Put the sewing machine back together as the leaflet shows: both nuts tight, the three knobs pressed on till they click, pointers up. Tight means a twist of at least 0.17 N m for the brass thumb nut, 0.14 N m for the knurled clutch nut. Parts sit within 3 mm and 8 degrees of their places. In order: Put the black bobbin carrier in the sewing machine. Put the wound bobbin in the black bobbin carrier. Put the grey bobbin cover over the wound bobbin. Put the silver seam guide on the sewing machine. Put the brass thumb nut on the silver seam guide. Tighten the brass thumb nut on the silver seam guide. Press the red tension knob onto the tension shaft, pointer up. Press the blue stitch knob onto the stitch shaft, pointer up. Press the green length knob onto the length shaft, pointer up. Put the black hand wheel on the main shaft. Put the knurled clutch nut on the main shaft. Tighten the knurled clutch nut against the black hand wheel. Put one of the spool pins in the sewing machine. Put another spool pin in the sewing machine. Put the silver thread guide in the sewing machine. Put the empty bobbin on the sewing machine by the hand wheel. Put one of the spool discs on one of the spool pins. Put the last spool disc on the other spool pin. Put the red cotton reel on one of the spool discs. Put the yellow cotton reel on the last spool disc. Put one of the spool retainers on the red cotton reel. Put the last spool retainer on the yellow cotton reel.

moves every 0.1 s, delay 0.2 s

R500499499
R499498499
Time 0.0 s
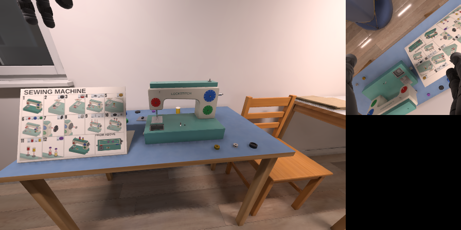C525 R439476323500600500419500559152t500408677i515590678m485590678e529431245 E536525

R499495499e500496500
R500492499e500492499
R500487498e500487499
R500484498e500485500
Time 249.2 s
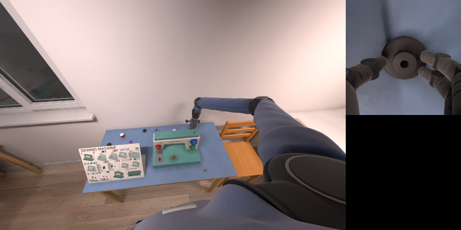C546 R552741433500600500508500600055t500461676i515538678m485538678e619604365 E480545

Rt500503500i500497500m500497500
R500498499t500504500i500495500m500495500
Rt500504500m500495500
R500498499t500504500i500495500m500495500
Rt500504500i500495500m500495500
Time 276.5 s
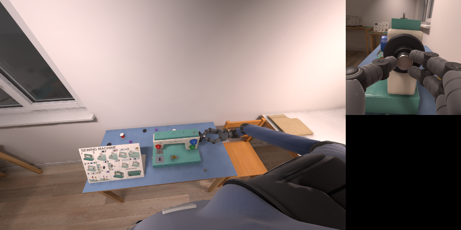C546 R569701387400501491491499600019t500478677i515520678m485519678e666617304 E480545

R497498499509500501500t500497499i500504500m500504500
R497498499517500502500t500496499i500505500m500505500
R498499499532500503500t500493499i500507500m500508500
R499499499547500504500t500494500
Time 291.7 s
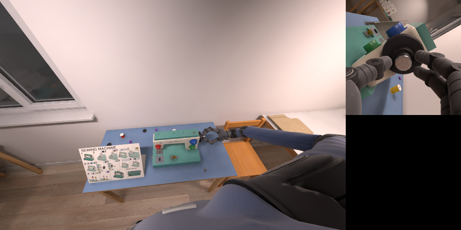C546 R568702388401501490495408538038t500469677i515529678m485529678e668609309 E480545

R499498499557500505500
R499498499558500506500
R499498499558500506500
R500498499557500506500
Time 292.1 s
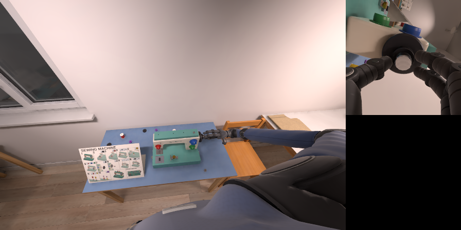C546 R567701388400501490503411454037t500470677i515529678m485529678e668605313 E480545

R500498499558500506500
R499498499558500505500
R498498499557500505500
R498498499557499506500
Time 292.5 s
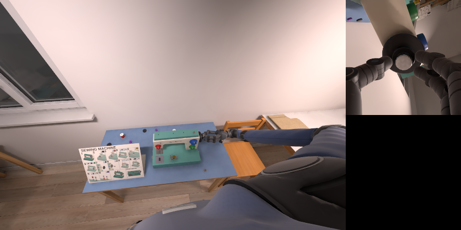C546 R568701388400501491509478403037t500470677i515529678m485529678e667602316 E480545

R499498498557499506500e492503512
R499498499558499506500
R499497499556500506500
R498498498545500505500
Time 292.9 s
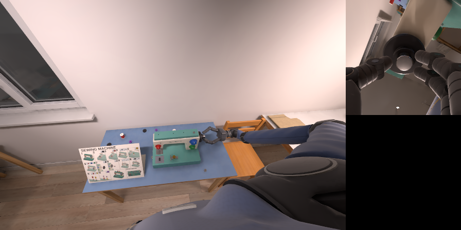C546 R568701388401502490509560421037t500470677i515529678m485529678e665600322 E480545

R499498497532500503500
R499498498517499502500
hold
R498498499500500500500
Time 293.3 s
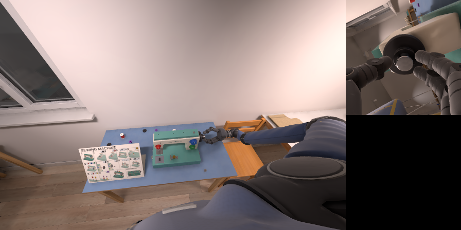C546 R568701388400502490505591460037t500470677i515529678m485529678e663599324 E480545

hold
hold
R499498499499500500500t500504500i500496500m500496500
R499498499498500500500t500505500m500495500
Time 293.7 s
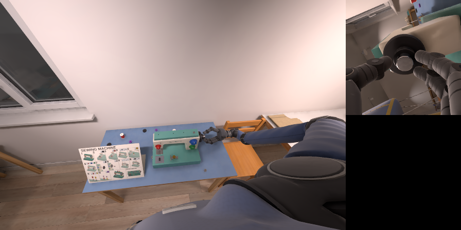C546 R568701388400501490505592460037t500470677i515529678m485529678e663599324 E480545

R499498499498500500500t500505500i500496500m500495500
R499498499498500500500t500505500i500496500m500495500
R499498498498500500500t500505500i500496500m500495500
R499499498498500499500t500505500i500496500m500495500
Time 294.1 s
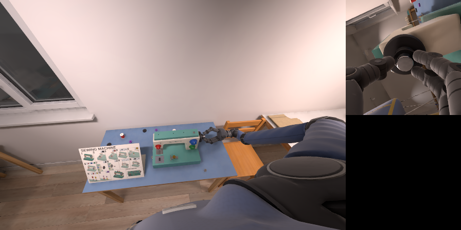C546 R568701388400501490505590457027t500475677i515524678m485524678e663600324 E480545

R499499498497500499500t500501500i500496500m500495500
R499498499495500500500i500495500m500500499
R499498499492500499500t500503499i500499500m500498499
R499498499485500498500t500507498i500498499m500495499
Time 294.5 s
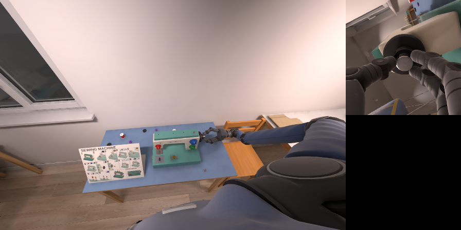C546 R568701388400501490506588453022t500477677i515521678m485521679e664600323 E480545

R499498499468501497500t500510497i500497499m500494499
R499498499452501495500i500496498m500494498
R499498498445500494500i500495498m500493498
R499499498443500494500t500509497i500494498
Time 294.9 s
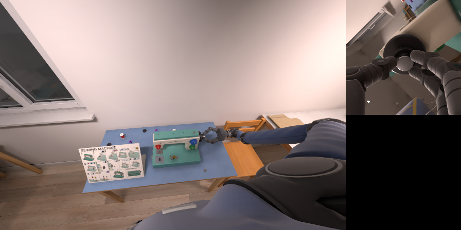C546 R568701388400501491508558419020t500478677i515521678m485521678e665601321 E480545

R499499498443501494500t500510497i500493498m500493498
R499498498443501494500t500511496m500493498
R499498498443500494500
R499498498443500494500
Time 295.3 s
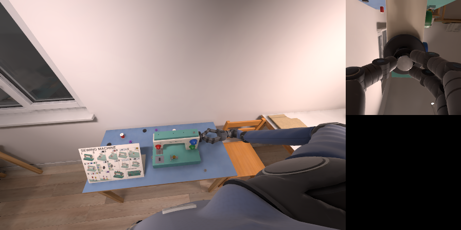C546 R568701388400501491509476403019t500478677i515520678m485520678e667602316 E480545

R500498498443501494500
R500497498443501494500
R500497498443500494500
R500497498443500495500e498509496
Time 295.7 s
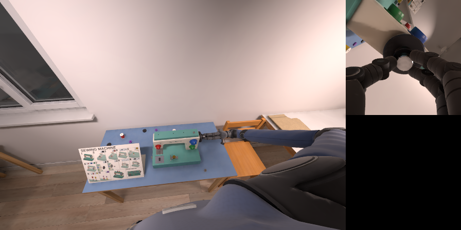C546 R568702388400501491503410456019t500478677i515520678m485519678e668605311 E480545

R500497499443500495500
R500497499443500494500
R500497498443500494500
R500497499443501494500
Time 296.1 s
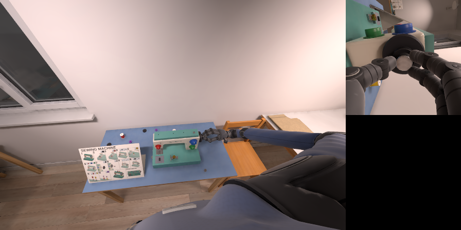C546 R568702387400501490495408539019t500477677i515519678m485519678e668608309 E480545

R500497499443501495500
R500497499445500495500
R500498499455500496500
R499498499468500497500
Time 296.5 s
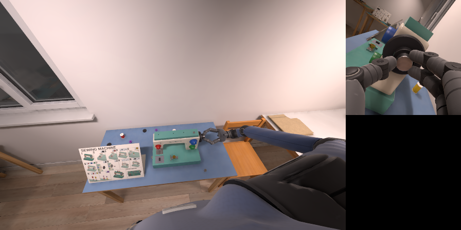C546 R568701387400501491491469595019t500477677i515519678m485519678e667614305 E480545

R500498499483500498500
R500498500
hold
hold
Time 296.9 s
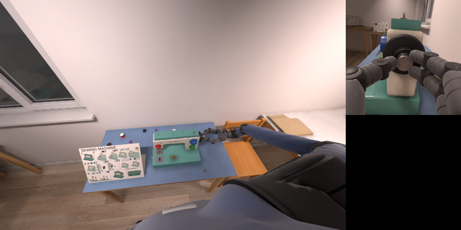C546 R568701387400502491491500600019t500478677i515519678m485519678e666617304 E480545

R500498500502500500500t500509497i500496499m500495498
R500498500503500501500t500503499i500499499m500498499
R500498499503500501500t500499500i500501500m500501500
R499498499504500500500t500498500i500502500m500502500
R499498499509500500500t500497500i500503500m500504500
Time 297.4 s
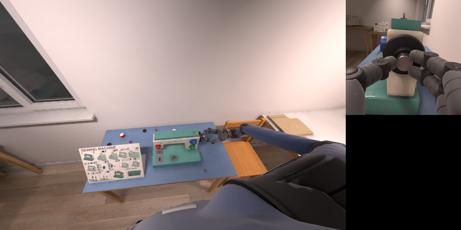C546 R568701387400501490490498600021t500477677i515520678m485520678e666617305 E480545

R499498499517500501500t500496500i500505500m500505500
R499499498532500503500t500494499i500507500m500508500
R499499498545499505500i500506500m500506500
R499499499551499505500t500498499
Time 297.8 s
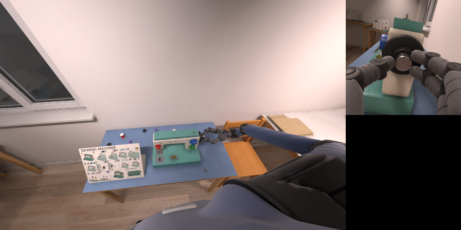C546 R568701388400501491490479597029t500472677i515524678m485524678e667615305 E480545

R499498500552500505500
R500498499552500505500
R500499498553500505500
R499499499553500505500
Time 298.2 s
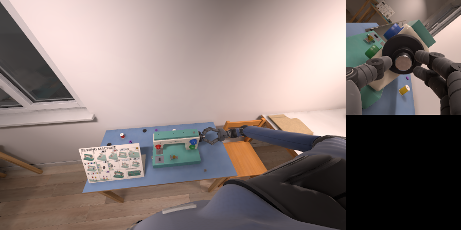C546 R567701388401501490493417555037t500469676i515528678m485529678e668609308 E480545

R499499499552500505500
R499498500552500505500
R499498499552500505500
R499498499552500505500e497496509
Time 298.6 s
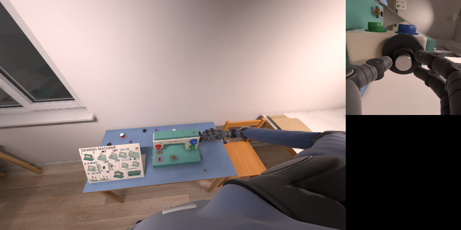C546 R567702388401501490501402480037t500469676i515528678m485529678e668606312 E480545

R499498499551500505500
R500497499542500504500
R499498498530500503500
R499498499517500502500
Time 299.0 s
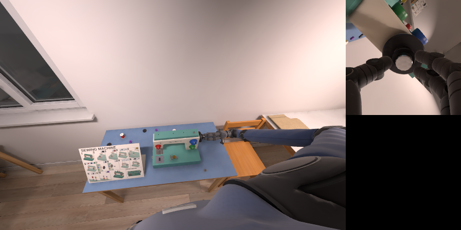C546 R567701388400502490507443418037t500469676i515528678m485529678e667603315 E480545

hold
hold
hold
R499499499499500500500t500504500i500496500m500495500
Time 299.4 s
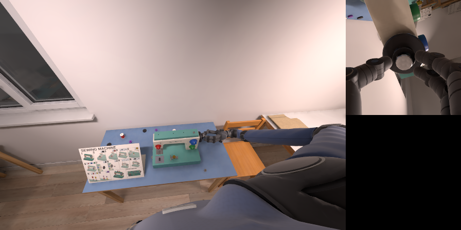C546 R567701388400501490508462408037t500469676i515528678m485529678e667602316 E480545

R499499499498500500500
R499499499497500500500t500504500i500496500m500495500
Rt500504500i500496500m500495500
R500499499498500500500t500504500i500496500m500495500
R500498499497500499500t500504500i500496500m500495500
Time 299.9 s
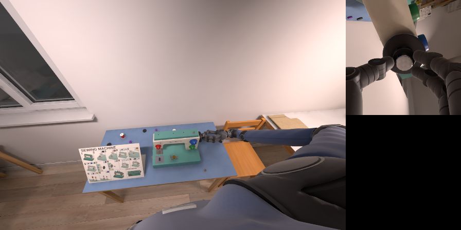C546 R567701388400501490508459409028t500473676i515525678m485524678e667603316 E480545

R499498498497500499500t500504500i500496500m500495500
R499498498496500499500t500499500i500501500m500499500
R499499499492500499500t500509496i500493497m500493497
R499499499486500499500t500520492i500486495m500485494
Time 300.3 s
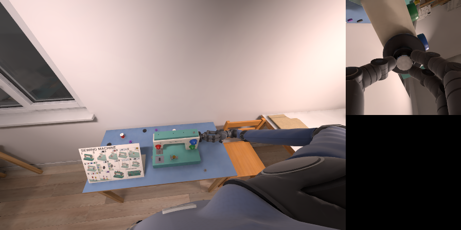C546 R567701388400501490508455411022t500476677i515521678m485520679e667603315 E480545

R499499498476500498500t500523490i500483493m500482492
R500499498467500497500t500518493i500487496m500486495
R500499498463500496500t500520492i500485495m500485495
R500499498463500496500t500523490i500483494m500483493
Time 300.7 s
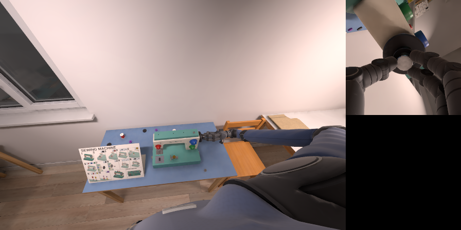C546 R567702388400501490507432427018t500479676i515520677m485518677e667604314 E480545

R500498498466501496500t500522491
R500498498472500497500t500521491i500484494m500484493
R500498499484500498500t500524489i500482493m500482492
R499498499494500499500t500525488i500481492m500481492
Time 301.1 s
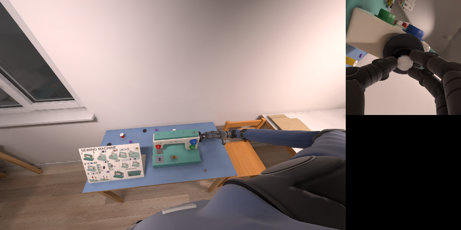C546 R567702388400501491501404471018t500479676i515519677m485518677e668606311 E480545

hold
R500498499
hold
hold
R500498499485500499500
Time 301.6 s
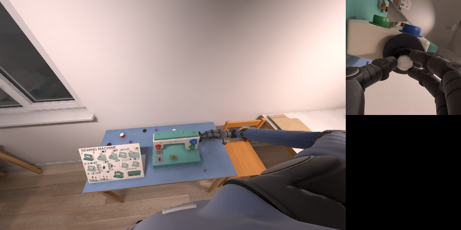C546 R567702388400502490500402480017t500479675i515519677m485518677e668606311 E480545

R500498498471500497500
R499498499465501497500e498507498
R499498499467501497500
R496498498479500498500t500520492i500484494m500483493
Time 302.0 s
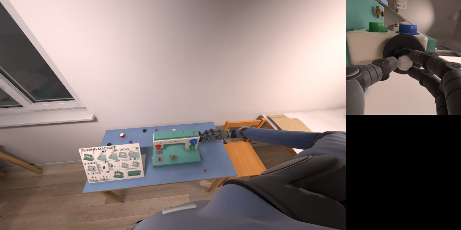C546 R568702388400502491497401513013t500482674i515517676m485517677e668607310 E480545

R494499498492500500500
hold
hold
R496499499t500515493i500484494m500483493
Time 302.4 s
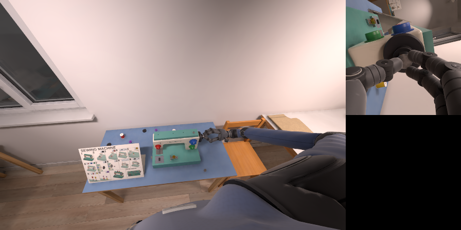C546 R568702388400501491496405530006t500488672i515516676m485515677e668608309 E480545

R498499499t500508497i500491496m500490496
R499498499t500493502i500503500m500503500
R500499499t500483504i500512501m500513501
R509499500499500500500t500481505i500514502m500515502
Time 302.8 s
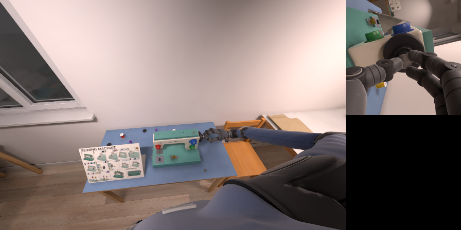C546 R569702388400501490496405530006t500487672i515516676m485515677e668608310 E480545

R520499501t500482504
R528497502t500494501i500505501m500505501
R527498501t500499500i500501500m500501500
R517498500t500502500
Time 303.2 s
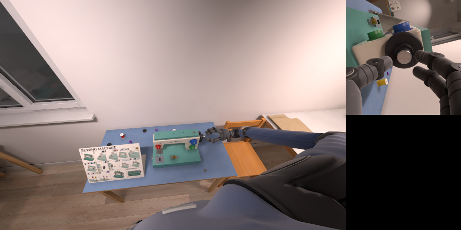C546 R577702389400501490496405531039t500467677i515529678m485529678e669606309 E480545

Rt500502500
hold
hold
R502492500t500505500i500496500m500495500
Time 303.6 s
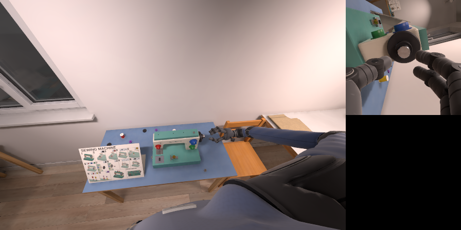C546 R581702389400501490496405531037t500469677i515529678m485529678e669605309 E480545

R504484503501500499500t500506500i500495500
R498472505502500497500t500506500m500495500
R487462507503500497500t500505500i500495500m500495500
R476452509504500496500t500501500i500499500m500499500
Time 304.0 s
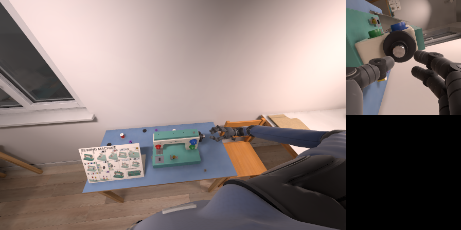C546 R581696391401503490494405530027t500475677i515525678m485524678e671601308 E480545

R467447511505500494500t500506498i500496499m500495499
R461445511505499493500t500501500i500498500m500498500
R456447510506499493500t500504499i500497499m500497499
R452451509507499493500t500498501i500499501m500500501
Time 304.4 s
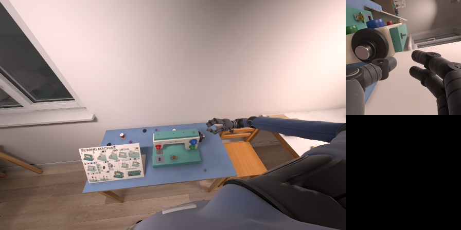C546 R568675396401512490486404524019t500480676i515522678m485520678e676586309 E480545

R448455507507499492500m500501500
R443462506507499491500
R438469505508498490500
R435478502509497489500
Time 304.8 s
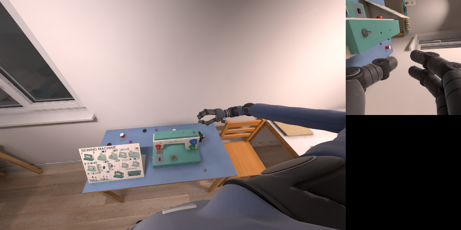C546 R546657399403524491475404514020t500478677i515521678m485520678e676580313 E480545

R434485501510497488500
R432493499510497487500
R432499497510496486500e467530537
R433505495510496486500
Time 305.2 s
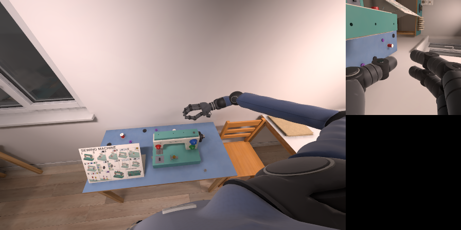C546 R519652400409541491458409500021t500478677i515521678m485521678e667591324 E480545

R433509495510495486500
R434513494510494485500
R434515493510494484500
R437515493510493483500
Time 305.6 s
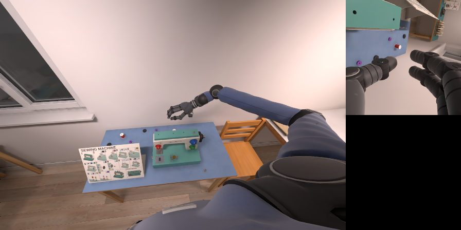C546 R490657399420560492442420483021t500478677i515521678m485521678e647605342 E480545

R439515493510492482500
R443514494510491481500e424503549
R447514494510491481500e422495546
R449514493509491482500
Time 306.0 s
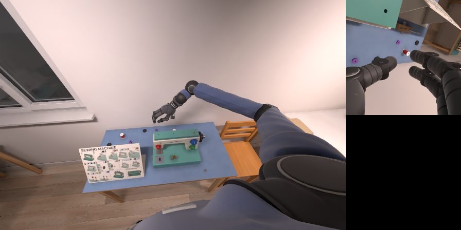C546 R465665397438579493428440465021t500478677i515521678m485521678e616611363 E480545

R451516492508491483500
R452518491507491483500
R452521490506491484500e416485525
R451524488505492485500e419472523
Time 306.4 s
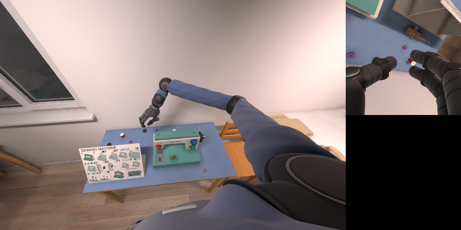C546 R445673394460592496422464449021t500478677i515521678m485521678e582608378 E480545

R451527487504493486500e420459521
R451529487503493488500e421454516
R451531487503494490500e420464507
R451532486503495491500e422486495
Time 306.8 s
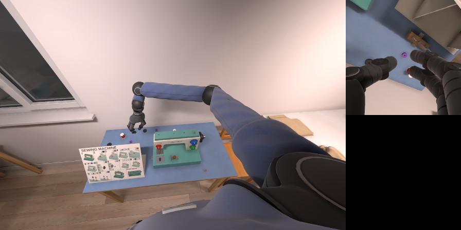C546 R425686390480598497423483438021t500478677i515521678m485521678e548593387 E480545

R450534485502495492500
R450537484502495493500
R451538484502496494500
R456535485502497495500e432504473
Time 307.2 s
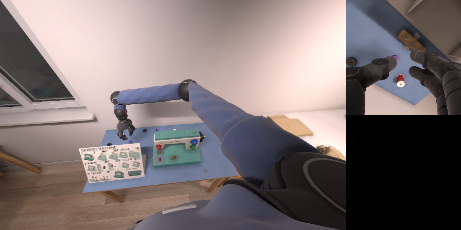C546 R404701385493600499427494432021t500478677i515521678m485521678e514591381 E480545

R463533487501497496500e440499473
R474526491501498498500
R484520493501499499500
R493512496
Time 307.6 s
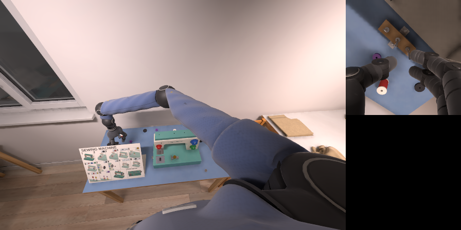C546 R389715380500600499430499429021t500478677i515521678m485521678e490593371 E480545

hold
hold
hold
hold
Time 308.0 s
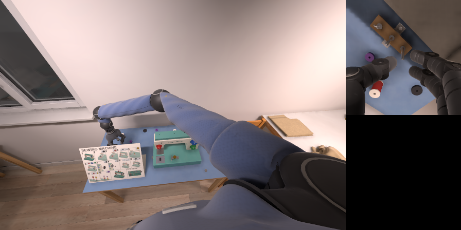C546 R387719380500600500430500428021t500478677i515521678m485521678e487595368 E480545

hold
hold
R500500498
hold
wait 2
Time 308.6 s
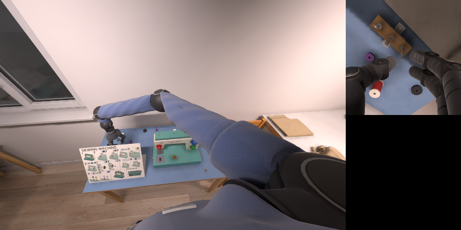C546 R387719379500600500430500428021t500478677i515521678m485521678e487595368 E480545

R499507502
R498516504
R499526503
R499530501
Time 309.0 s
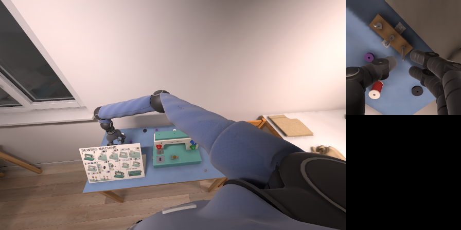C546 R386723381500600500430500428021t500478677i515521678m485521678e485597367 E480545

R500528498
R500522498
R501514499
R500508499
